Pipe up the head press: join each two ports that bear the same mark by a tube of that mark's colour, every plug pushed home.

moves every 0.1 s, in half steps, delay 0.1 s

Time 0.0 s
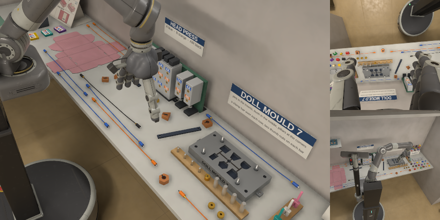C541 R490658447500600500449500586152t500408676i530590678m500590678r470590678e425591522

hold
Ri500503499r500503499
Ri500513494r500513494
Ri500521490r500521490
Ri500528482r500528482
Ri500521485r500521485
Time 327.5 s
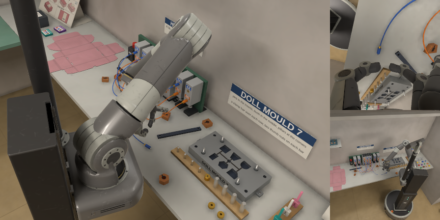C541 R496754506523597500543490590020t500477658i530625656m500520660r470625657e524611459

R499522491498504501500
R499510496
R500502500500500500500
hold
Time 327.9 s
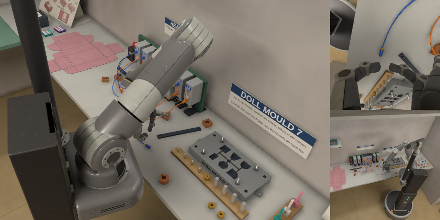C541 R496757505522597498545491589020t500477658i530625657m500520660r470625657e525614460

hold
R494532499
R487564499500502500500
R488572501
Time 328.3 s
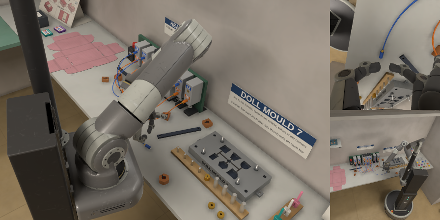C541 R495764505522597498545491589020t500477658i530625656m500520660r470625657e525619465

R493560505
R496546501
R497534500
R498522501
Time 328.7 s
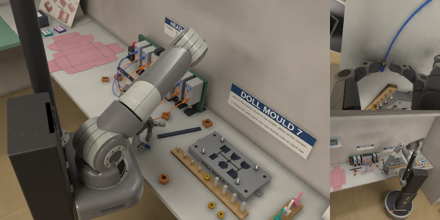C541 R494775505522597498546491589020t500477658i530625656m500520660r470625657e525628471

R498512501
R500506500
hold
hold
Rt500501502m500496500
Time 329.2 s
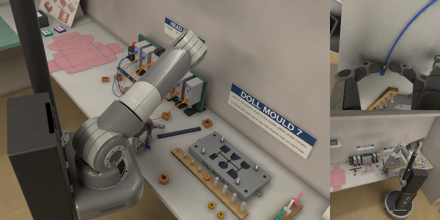C541 R493776505522598498545492589018t500478656i530625656m500520660r470625657e525629471

Rt500502502m500495500
Rm500495500
Rt500503501m500495500
Rt500503501m500495500
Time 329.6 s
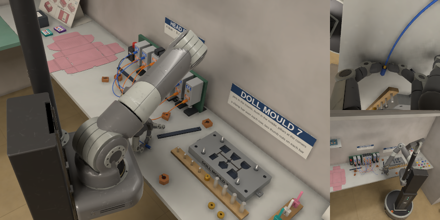C541 R493776505522598498545492589011t500480657i530625656m500515660r470625657e525629471

Rm500495500
Rt500503501m500495500
Rt500503501m500495500
Rt500502499i500498502m500494496r500499501
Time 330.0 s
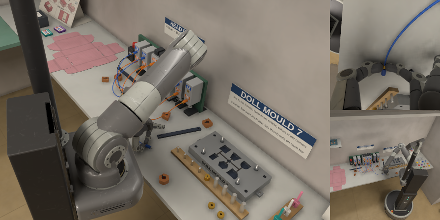C541 R493776505522598498545492589005t500483657i530625656m500511661r470625657e525629471

Rt500510494i500493506m500481487r500496503
Rt500518488m500472477r500493506
Rt500521487i500493506m500469476r500492507
Rt500518489i500492506m500473480r500492506
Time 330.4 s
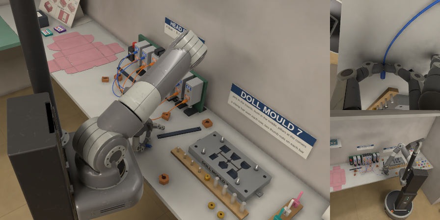C541 R493777505522598498545491589000t500485655i530619662m500506657r470619662e525629471

Rt500516491i500492506m500476483r500492506
Rt500514492i500492506m500478485r500493505
Rt500513494i500492505m500480488r500493505
Rt500511495i500494504m500483490r500496503
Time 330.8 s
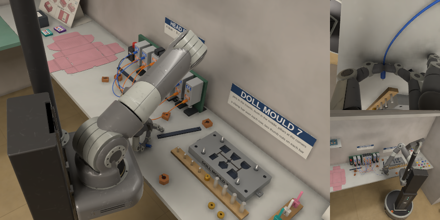C541 R493776505522597499545491589000t500485656i530613666m500506658r470610668e525629471

Rt500509497i500497502m500486493r500499500
Rt500507497i500497502m500489494r500503498
hold
R502500499i500499500r500502498
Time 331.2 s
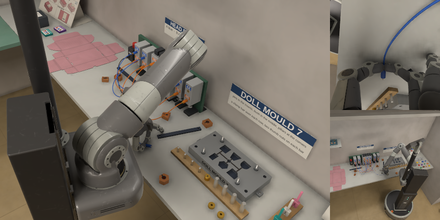C541 R493776505522597499546490589000t500485657i530612667m500507659r470611668e525629471

R502484499499496498500t500508496m500488493r500502498
R503462498500490497500m500487492
R505438497503476498500t500509496i500499501m500486492r500499500e498444467
R508422497508462497500t500509495i500495503m500485491r500494504
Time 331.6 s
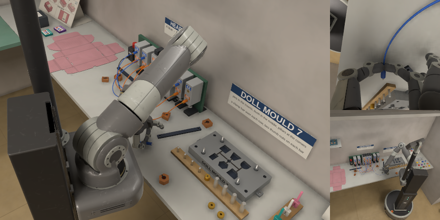C541 R494768505524597502537489592000t500485657i530611667m500507660r470612667e524622467

R513410501509450496500t500510495i500493505r500492505
R516404508512442496500t500511494i500492505m500483489r500493504
R520406520513440498500i500495503r500495503
R529416533513442498500i500498501m500482488r500498501
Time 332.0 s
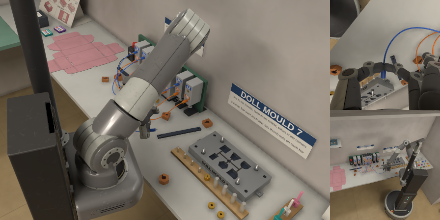C541 R497748508521595521496479598000t500486658i530603672m500507660r470604672e521601451

R541440561512448499500t500512493i500501499m500481488r500501500
R553464588508458501500i500502498m500480487r500502499
R562484603507466503500t500513492i500503498r500502499
R561494606507470503500m500479486
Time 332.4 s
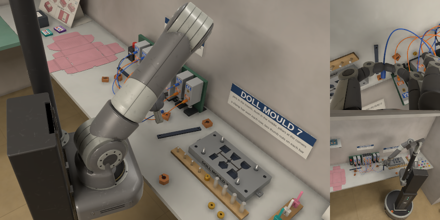C541 R508739525512594533464473589000t500486658i530604671m500506660r470605671e523597444

R561500599508470501500t500514492m500478485e551556510
R562504593508472501500e562568505
R566512578507474503500t500515491i500499501m500477484
R565516564507474503500t500516490m500476483r500499500
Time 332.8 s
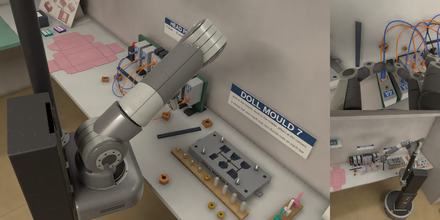C541 R521740546502592539446468578000t500486658i530606670m500506661r470605671e535612445

R555514546507482503500
R539506531t500517489i500498501m500475481r500499501
R520500518m500474481r500499501
R506500505i500496502r500497502
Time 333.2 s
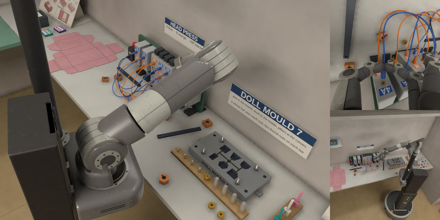C541 R530741554498591541440465573000t500487658i530604672m500506661r470604672e542622445

Rt500515491i500493503m500477484r500494503
Rt500512493i500492504m500481488r500493503
Ri500506497r500505497
Ri500519488r500519488
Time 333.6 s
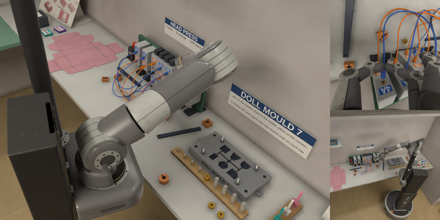C541 R530742554498591542440465573000t500486659i530598675m500506661r470599674e542622445

Ri500520487r500520487
Ri500520486r500519486
Rr500513490
Ri500509493
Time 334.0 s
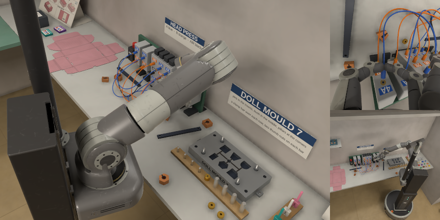C541 R530742554498591542441465573000t500486659i530623659m500506661r470622659e542622445

hold
hold
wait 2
R507502507499498498500
R515504514499496498500
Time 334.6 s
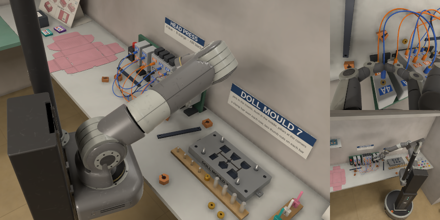C541 R531742554498591542440466572000t500486659i530627655m500506661r470627655e542622445

R515502514
R511500509
R506498505
R506498505
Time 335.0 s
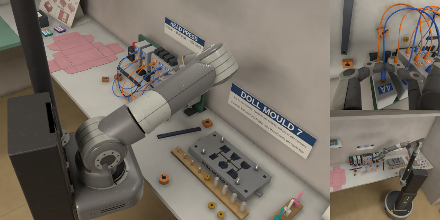C541 R533742556498591541439466572000t500486659i530627655m500506661r470627655e543625446

R508494504
R506490501
R506484501
R507484500
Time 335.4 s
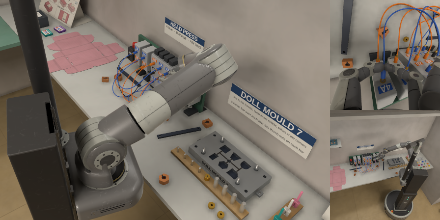C541 R533741556498591541439466572000t500486659i530627655m500506661r470627655e543624445

R509484499
R509482499
R509480499
R510482500
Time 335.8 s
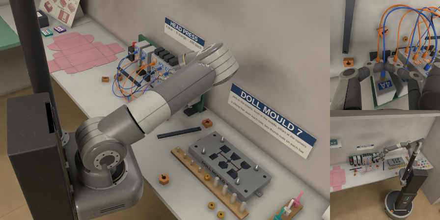C541 R533739555497591541439466572000t500486660i530627655m500506662r470627655e543623444

R515486504
R517490507
R520490510
R521490512
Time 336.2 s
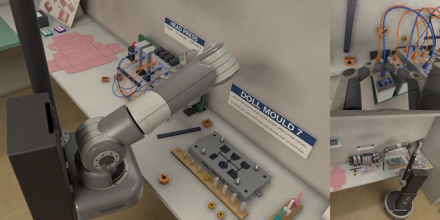C541 R534738555497592540439466572000t500486660i530627655m500507662r470627655e544623444

R525490514
R528490515
R529490516
R525492514503500498500
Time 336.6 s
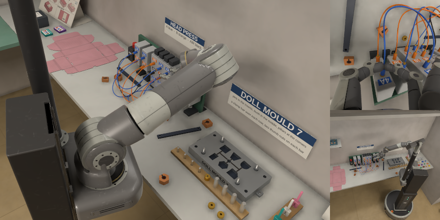C541 R535738556497592540439466572000t500485660i530627655m500507662r470627655e544624444

R526492516
hold
hold
R513494508
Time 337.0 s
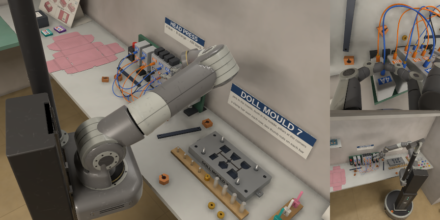C541 R535737556496592540439466572000t500485660i530627655m500507662r470627655e544624444

R502496499e498490494
R500496497
R500496497
R500496497
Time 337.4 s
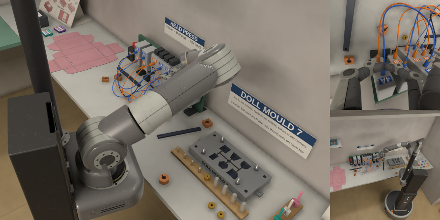C541 R535738556497591541439466572000t500485660i530627655m500507662r470627655e544623443

R497496500
hold
hold
Rt500502497i500498502m500501496r500498502
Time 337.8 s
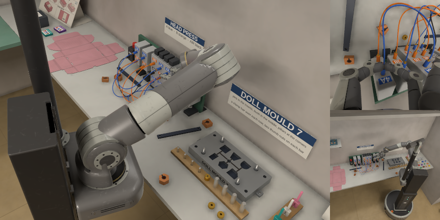C541 R535737556498591541439466572000t500485660i530627655m500507662r470627655e544623443

Rt500493498m500514497
R499496498t500484498m500525496
Rt500481499m500524498
Rt500488499m500511500
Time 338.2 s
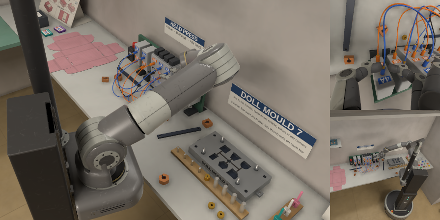C541 R534737556498591541439466571028t500474658i530625657m500526659r470625657e544622443

R502502499t500496499m500501501
Rt500501500m500497502
hold
hold
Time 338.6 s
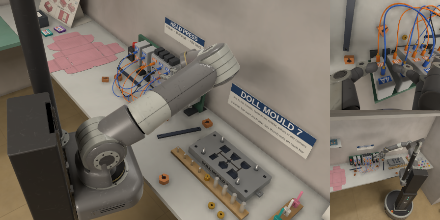C541 R535737556498591541439466571033t500470658i530625657m500527660r470625657e544623443

hold
R499498498
R497488492
R494476485
R480464472
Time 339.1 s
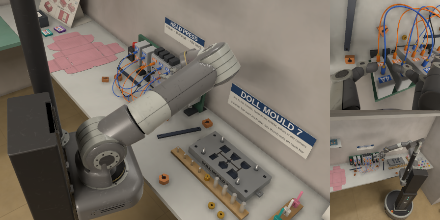C541 R534735554498591542439466571033t500471658i530625657m500527660r470625657e543620441

R462454464
R440444464505502497500
R424444473509506496500
R436466497512508496500
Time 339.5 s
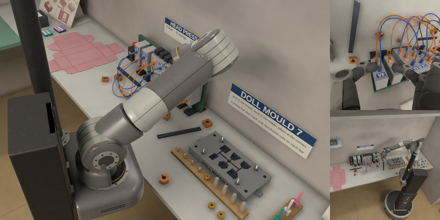C541 R522723547501589545440464571033t500471658i530625657m500527660r470625657e535604436

R460488519511506495500
R474498529511506495500
R474500529512508496500e436470541
R470498527512508496500e436474541
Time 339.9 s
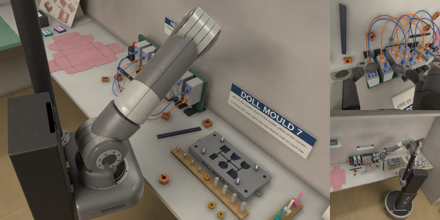C541 R515722552506585553443460571033t500471658i530625657m500527660r470625657e522596444

R469496529513508493500
R472500533514508492500
R471502535514508492500
R468500538515510494500
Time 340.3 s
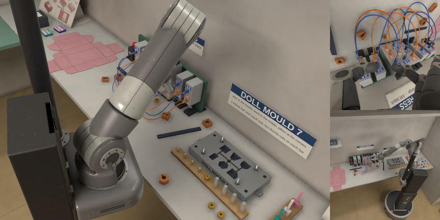C541 R508722559514579560444456570033t500471658i530625657m500527660r470625657e518598450

R466498539517510493500
R457500550521512488500
R441500572527516483500
R424502586533520481500
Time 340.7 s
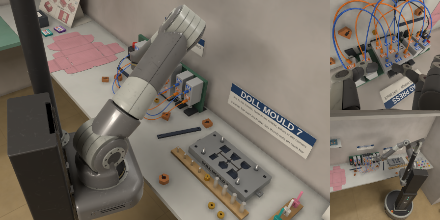C541 R499721571526567570447449568033t500471658i530625657m500527660r470625657e516607462

R424504589534520478500
R437510587531518478500
R459522594525516480500
R488538593518514484500e419584575
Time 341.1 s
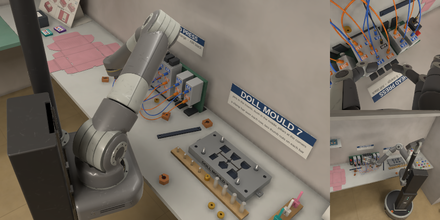C541 R486723592544546577449442564033t500471658i530625657m500527660r470625657e499622483

R517550579510508490500e431564552
R534548562e451542531
R536534543502498499500e468528518
R528522532e481520511
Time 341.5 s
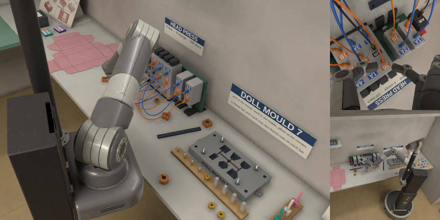C541 R491733606549540578448441563033t500471658i530625657m500527660r470625657e487633492

R520514520
R512508513
hold
R507502503
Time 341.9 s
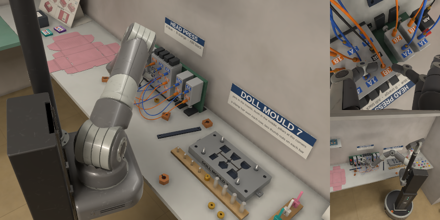C541 R493735609549540578448442563033t500471658i530625657m500527660r470625657e486636493

Rt500501499
hold
R504500502t500504500m500495500
Rt500504500
Rm500495500
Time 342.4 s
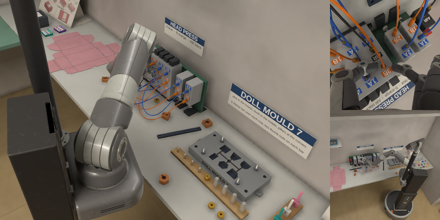C541 R493735610549540578448441563027t500473658i530625657m500524660r470625657e486636493

Rt500504500m500495500
Rm500495500
Rt500503500m500495500
Rt500504500m500495500
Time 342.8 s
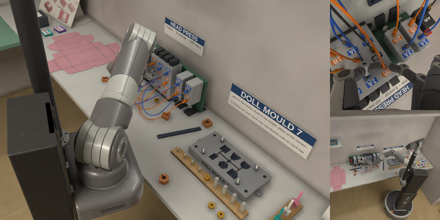C541 R493735610549540578448441563019t500476658i530625657m500518660r470625657e486636493

Rt500504500m500495500
Rt500504500m500495500
Rt500504500m500495500
Rt500505500m500495500
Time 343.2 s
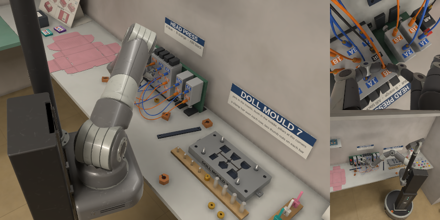C541 R493735610549540578448441562010t500479658i530625657m500513660r470625657e486636493

Rm500495500
Rt500505500m500495500
Rt500503498m500495497
Rt500512493i500497502m500481488r500497502
Rt500521486i500494505m500470476r500494505
Rt500524483i500492507m500465470r500492507
Ri500492506r500492506
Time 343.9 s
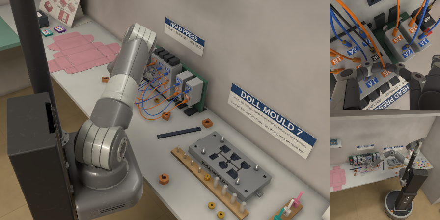C541 R493735610549540578448441562006t500482659i530621660m500511661r470621660e486636493

Rt500524483i500492506m500464470r500492506
Ri500492506r500492506
Ri500492505r500492505
Rt500525483i500492505r500492505
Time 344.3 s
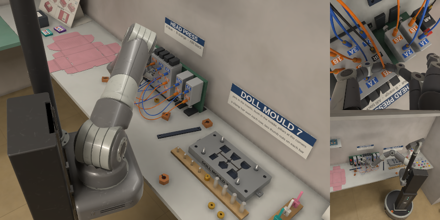C541 R493735610549540578448442563005t500482659i530612667m500511661r470612667e486636493

hold
Ri500493504r500493504
hold
Rt500525482i500494503r500494503
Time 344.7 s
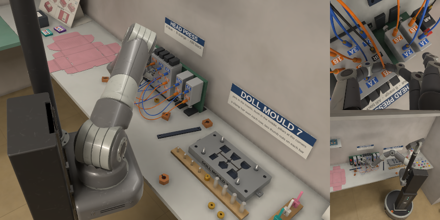C541 R493735609549540578448442563005t500482659i530603673m500511662r470603673e486636493

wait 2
Ri500497501r500497501
R502498503
R505498504i500497501r500497501
R507498507
R510498507
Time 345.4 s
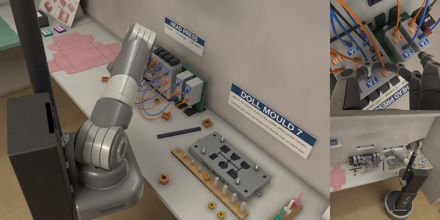C541 R493735609549540578448442563005t500482659i530596676m500511662r470596676e486636493

R513496511
R517496513
R519496516
R522498516
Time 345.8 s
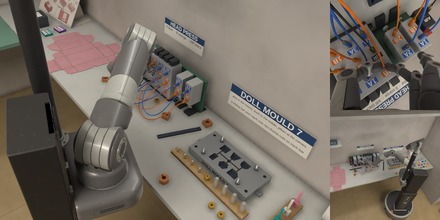C541 R493735610548540578448442563006t500482659i530595676m500511662r470595676e487636493

R520498518
hold
R522498516
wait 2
R524498520
hold
R525498521
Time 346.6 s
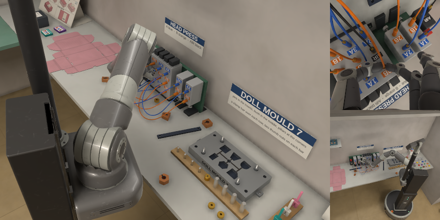C541 R493735610548540578448442563006t500482659i530595676m500511661r470595676e487637493

hold
hold
R527498517
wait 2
R526498516
R517498510
R508498504
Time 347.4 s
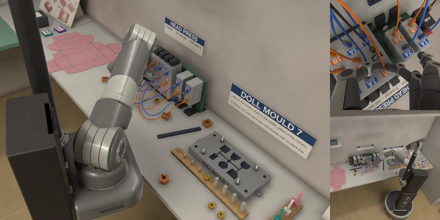C541 R494735610548540578448442563006t500482659i530595676m500511661r470595676e487636493

R504498502
R503498500
R503500500
R501500502
